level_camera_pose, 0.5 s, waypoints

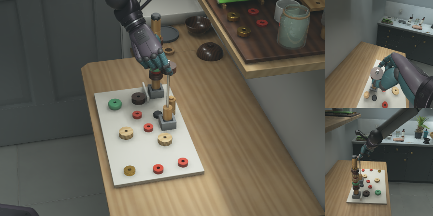R 21 834 1246, 48 87 10, 21 0 -98, 24, tips 15 18 124, 15 70 125, 7 45 63, -10 42 56, -22 41 51. Base. Camera 1061, 0 62 79, 100 -1 0
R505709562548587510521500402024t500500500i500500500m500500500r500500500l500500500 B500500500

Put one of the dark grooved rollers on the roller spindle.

R505732561548587510521500402009t501516497i502484496m500500501
